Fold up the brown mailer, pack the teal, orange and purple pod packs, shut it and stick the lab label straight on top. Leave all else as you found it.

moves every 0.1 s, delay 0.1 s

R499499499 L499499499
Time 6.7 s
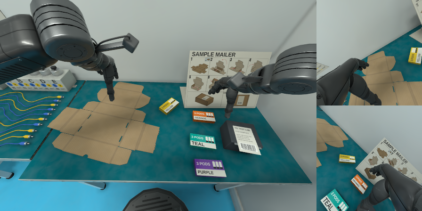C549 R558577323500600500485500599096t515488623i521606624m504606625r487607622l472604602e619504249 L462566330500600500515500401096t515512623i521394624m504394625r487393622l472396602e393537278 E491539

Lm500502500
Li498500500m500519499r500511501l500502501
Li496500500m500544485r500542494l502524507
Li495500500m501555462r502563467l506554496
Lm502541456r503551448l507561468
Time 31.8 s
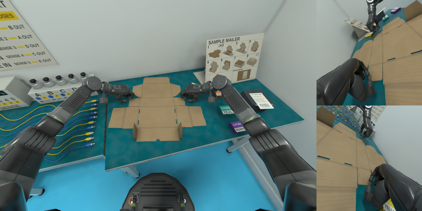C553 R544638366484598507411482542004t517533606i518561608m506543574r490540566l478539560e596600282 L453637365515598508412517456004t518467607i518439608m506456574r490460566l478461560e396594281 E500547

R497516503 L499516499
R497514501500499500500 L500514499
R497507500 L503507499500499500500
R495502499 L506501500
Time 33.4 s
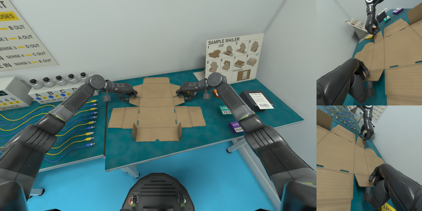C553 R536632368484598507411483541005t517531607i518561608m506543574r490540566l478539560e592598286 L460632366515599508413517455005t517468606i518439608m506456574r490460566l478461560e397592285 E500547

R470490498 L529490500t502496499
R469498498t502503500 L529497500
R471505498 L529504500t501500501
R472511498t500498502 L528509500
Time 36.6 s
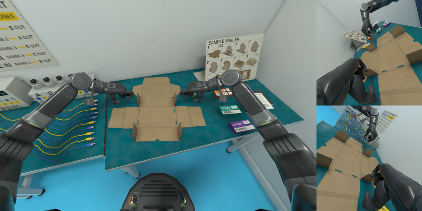C553 R547622351483598510405481526028t516517607i516577607m506543574r490540566l478539560e609597272 L450622349517598512407520469028t516483607i516423607m506456574r490460566l478461560e381588269 E500547

R537523482502493500500 L464523480502507500500
R528528487502493500500 L473528486502506500500
R516528493501495500500 L484528493501505500500
R508524497501496500500 L492524497501504500500
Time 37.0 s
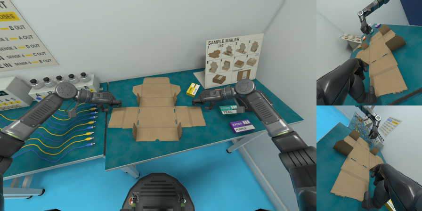C552 R560632345481597512404479517028t516517607i516577607m506543574r490540566l478539560e613598265 L437631342519597513405521478028t516483607i516423607m506456574r490460566l478461560e377589262 E500547

R503514499 L498514499
hold
R500499499 L500499499500500501500
hold
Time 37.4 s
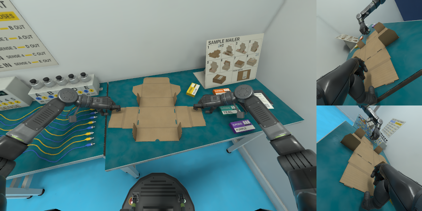C553 R561637345481597512403479514028t516517607i516577607m506543574r490540566l478539560e612599265 L436637342519597513404521481028t516483607i516423607m506456574r490460566l478461560e378590262 E500547

hold
R498506499 L500505501
R496512498500501500500 L501512502
R496516497 L501515501500501500500
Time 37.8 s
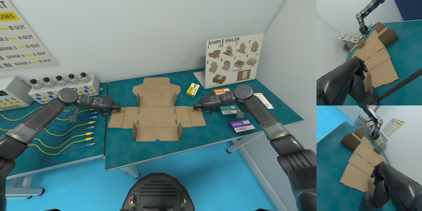C552 R561638345481597512403479514028t516517607i516577607m506543574r490540566l478539560e611600265 L436638342518597513404521481028t516483607i516423607m506456574r490460566l478461560e379591262 E500547

R498512498 L501513500
R499507498
R499502499 L501502499
R496501499 L504499500
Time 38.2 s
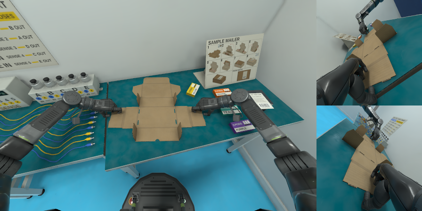C552 R560642344481597512403479515028t516517607i516577607m506543574r490540566l478539560e610602264 L436642343519597513404521482028t516483607i516423607m506456574r490460566l478461560e380593262 E500547

R494500499 L507499500
R494500499
L503498499
R497498499 L502496499
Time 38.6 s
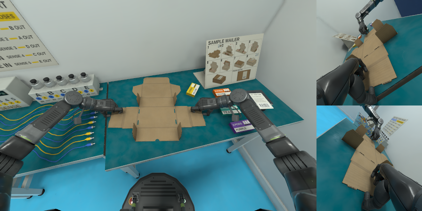C552 R559642345481598512403480515029t516516607i516577607m506543574r490540566l478539560e610602264 L438642343518597513404520482029t516484607i516423607m506456574r490460566l478461560e381593263 E500547

R497494499t501501499 L502493499
R497490499 L502489500t501498499
R497486500 L503486499
R495483499 L505483499t501497498
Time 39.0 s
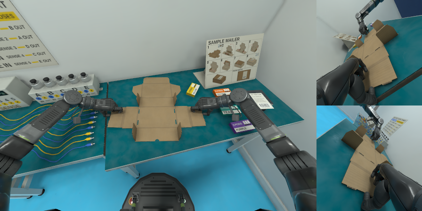C553 R558640344481597512403480515029t516516607i516577607m506543574r490540566l478539560e611601264 L438640343518598513404520482030t516485607i516423607m506456574r490460566l478461560e380592263 E500547

R493481499t500502499 L507481499
R491480499 L510480499t501497498
R489480499 L512480499
R486481499t500503498 L514481499t500497499
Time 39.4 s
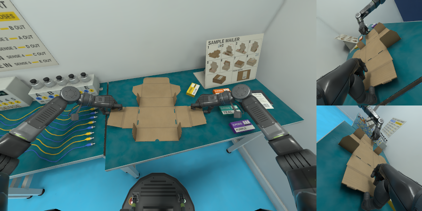C552 R557633345481597512403480515029t516516607i516577607m506543574r490540566l478539560e611599266 L439633343518598513404520482028t516483607i516423607m506456574r490460566l478461560e379590264 E500547

R487484499 L513484499
R495492499 L505493499
R506502499 L494503499t500499499e497497498
R516516499t500499500 L484516499t500502500
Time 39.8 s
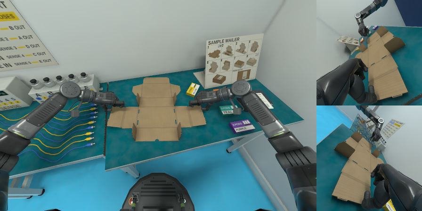C553 R554629344481597512403479515026t516519606i516577607m506543574r490540566l478539560e611599266 L442629343518597513404520482026t516481606i516423607m506456574r490460566l478461560e379589265 E500547

R518526499t500498501e503502493 L481525499t500502501
R515528499 L485528498t500502501
R510522500 L490522499
R505512500 L496512499
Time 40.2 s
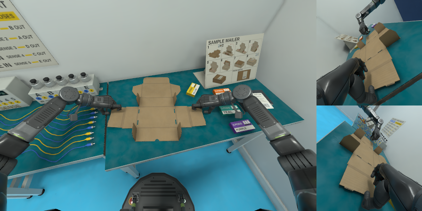C553 R560638344481597512403479515028t516517607i516577607m506543574r490540566l478539560e612600264 L436638342519597513404521482028t516483607i516423607m506456574r490460566l478461560e379591263 E500547

hold
hold
hold
hold
hold
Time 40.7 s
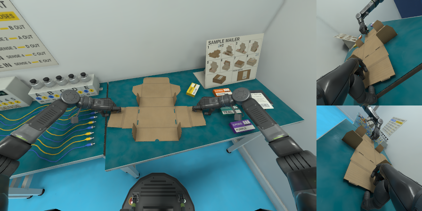C553 R561641345481597512403479515028t516517607i516577607m506543574r490540566l478539560e611600264 L435640342519597513404521482028t516483607i516423607m506456574r490460566l478461560e379592262 E500547

R500498498
hold
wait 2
R499502499 L500502500
R497504499 L500504500
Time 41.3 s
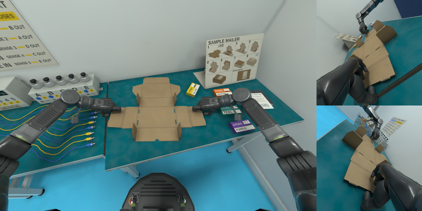C553 R560641344481597512403479515028t516517607i516577607m506543574r490540566l478539560e612600264 L435640343519597513404521482028t516483607i516423607m506456574r490460566l478461560e379592262 E500547

R494504498 L504504499
R492501499 L507501499
R493499499 L507499499
R496498499500501500500
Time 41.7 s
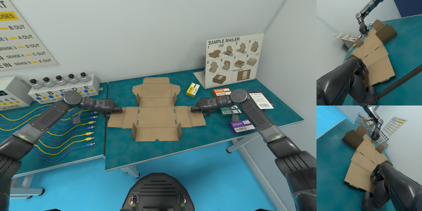C553 R558642344481597512403479515028t516517607i516577607m506543574r490540566l478539560e611601264 L437642343518597513404521482028t516483607i516423607m506456574r490460566l478461560e380592263 E500547

R497495499 L502495499
R497491499 L503491499
R496485499 L505485499
R494481499 L507482499
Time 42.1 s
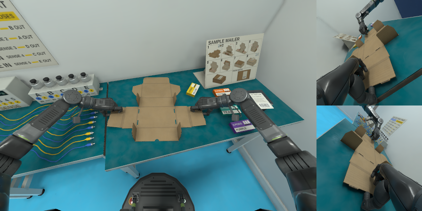C553 R558639344481597512403479516029t516516607i516577607m506543574r490540566l478539560e611600264 L438639343518597513404521482029t516484607i516423607m506456574r490460566l478461560e380592263 E500547

R491478499 L510478499
R487477499 L513477499t500499499
R483477499t500502499 L517477499
R479478498 L522478499
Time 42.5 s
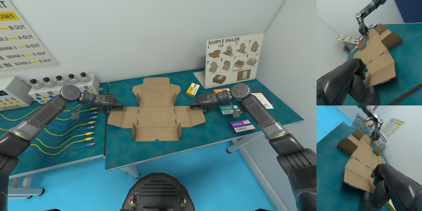C552 R554631344481597512403479516029t516516607i516577607m506543574r490540566l478539560e612599266 L442631343518597513404520482029t516484607i516423607m506456574r490460566l478461560e379590265 E500547

R474478498 L527478499t500499499
R471477499 L529477500
R472477499 L528477499
R473477499 L528477499e506495514
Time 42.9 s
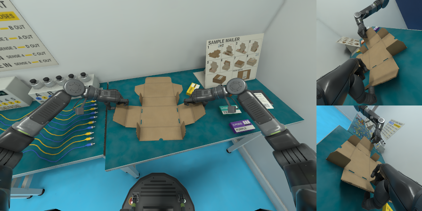C553 R543623344481597512403479516027t516518606i516577607m506543574r490540566l478539560e609598270 L452623343518598513404520482028t516483606i516423607m506456574r490460566l478461560e381589269 E500547

R473478498 L529479499
R470480498 L531480499
R469483499t501500500 L532483499
R474487499 L527487499
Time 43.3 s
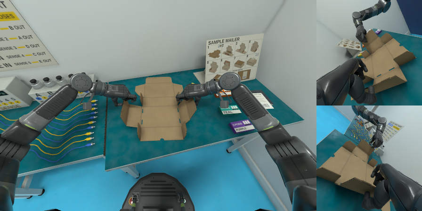C553 R532616344481598512403480516028t516517606i516577607m506543574r490540566l478539560e605598276 L463615343518598513404520482028t516483606i516423607m506456574r490460566l478461560e385588275 E500547

R498496499t501500500 L502497499
R527506499r500500499 L474507499
R545513500 L455513499
R547513499 L453513498t501501500
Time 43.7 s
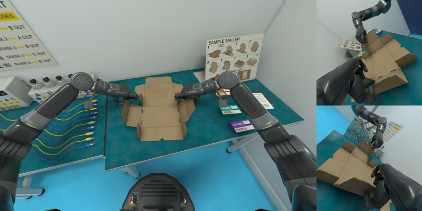C553 R538617344481597512403479516028t517517607i516577607m506543574r490540566l478539560e607597273 L458617343518597513404521482027t516482606i516423607m506456574r490460566l478461560e383587272 E500547

R543503500 L457502499
R535490500t499500500 L466490499t500501500
R520478500 L480477499
R506474500 L494474499
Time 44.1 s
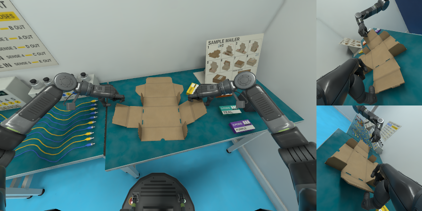C553 R551615344481597512404479516028t516517607i516577607m506543574r490540566l478539560e613594269 L444615343519597513404521482028t516483607i516423607m506456574r490460566l478461560e378584267 E500547

R499481499 L501481499
L502492499
hold
hold
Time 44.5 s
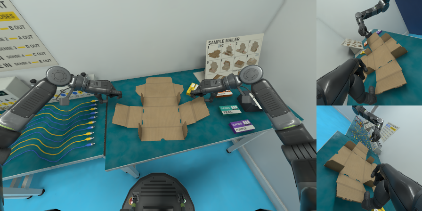C553 R551610344481597512404479516028t516517607i516577607m506543574r490540566l478539560e613593271 L444610343518597513404521482028t516483607i516423607m506456574r490460566l478461560e378583268 E500547

hold
hold
hold
L500499498
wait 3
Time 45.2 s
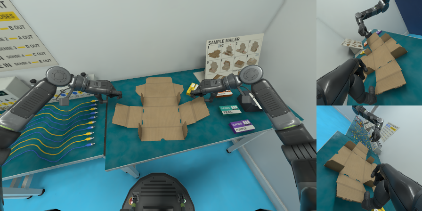C553 R551610344481597512404479516028t516517607i516577607m506543574r490540566l478539560e613592271 L444610342518597513404521482028t516483607i516423607m506456574r490460566l478461560e378583268 E500547

R499495483500499500500t500503500i500497501 L521495496498497501500t500497500i500502501
R498491466501498500500t501505500i501495501 L542492492497493502500t500495500i500505501e507499513
R495492455502497500500t501505500i501495500 L557493491497490502500
R491497456502497500500i501495500 L556498494497490502500t501497500i501505500
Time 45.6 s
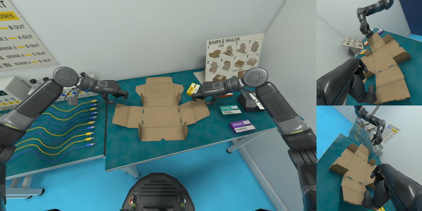C553 R550608334481597513403479514022t516521607i517573608m506543574r490540566l478539560e618592264 L457608340515598511405518474022t516479607i516427608m506456574r490460566l478461560e380583272 E500547

R484504459501497500500e513497477 L557502496496490502500t501498500i501505500
R479509463t500501500i500498500 L557504498496490503500i501505500
R475512465501498500500t500501500 L556504498496490503500t500499500i500505500
R473513466501497500500t500499500 L556506498497490502500t500497500i500505500
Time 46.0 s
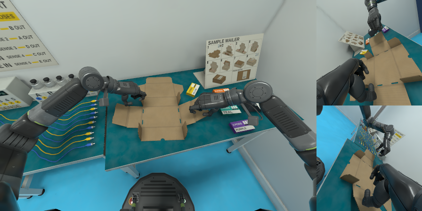C552 R543611319481597514403480511018t517523607i517569608m506543574r490540566l478539560e622592256 L478610339510599507409512461017t517477607i517433608m506456574r490460566l478461560e391587283 E500547

R473514466501497500500t500501499i500497499l501500499 L553512498497491502500t500496500i500505500
R474515467501497500500t500501500i500500499l501500500 L549521498498492501500t501496500i501506500
R475520469i500501500 L539534499t501496500i501506500
R476525475501498501500 L530544499500498500500t501497500i501506500
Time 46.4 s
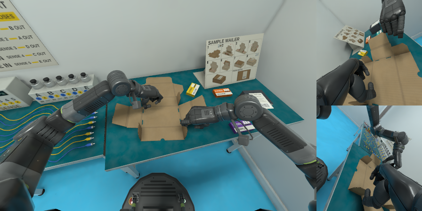C552 R532618307481597515402480507017t517524606i517569607m506543574r490540566l479539559e621595252 L498618339508600504413509451009t518472607i518439608m506456574r490460566l478461560e406593291 E500547

R479532483 L519551500t500497500i501506500
R484536492 L513551499t500496500i501506500
R489535498 L505544500t500496500i501506500
R492530500 L502535499t500496499i500504499
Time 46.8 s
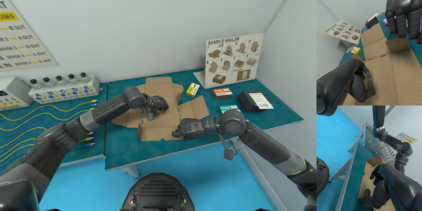C552 R526631303480597515402479506018t517524607i517570608m506543574r490540566l479539560e617602248 L504637339507600504413508451001t518468607i519447609m506456574r490460566l478461560e412601288 E500547

R494524501 L499525500t500496499
R496519502 L499518499t500496500
R497511506 L499510500t500496500
R498504510
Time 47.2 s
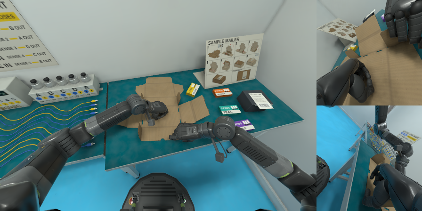C552 R524639304480597515402479505018t517524607i517570608m506543574r490540566l479539560e615605248 L504644340508600505413510451000t518463605i519449607m506456574r490460566l478461560e412604286 E500547

R499499509 Lt500497502
R500498505
R500495503 Lt500498502
R500491504 Lt500498502
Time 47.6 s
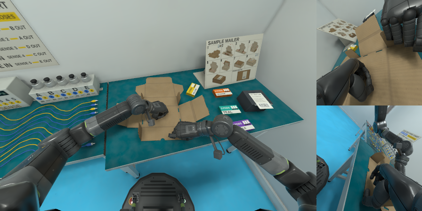C552 R524639306480597515402479506018t517524607i517570608m506543574r490540566l479539560e614605249 L504644340508600505414510451000t518460605i519448607m506456574r490460566l478461560e412604286 E500547

R500487506
R500484508 Lt500498502
R499482511500500501500
R499482514t498501499 Lt500498501i500499501
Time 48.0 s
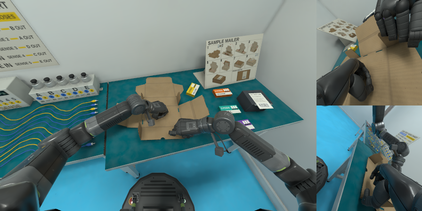C552 R524633309480597515403478506018t519524607i517570608m506543574r490540566l479539560e614604252 L504644340508600505414510451000t517460605i519448607m506456574r490460566l478461560e412604286 E500547

R499481518t497501499
R499481522t496501499 Lt500500501
R499482525500499501500 Lt501494497i501508497m500500498r500500498l501500499
R499484528t495501500 L499507498t503486491i503515490m500500497r500500497l501500497
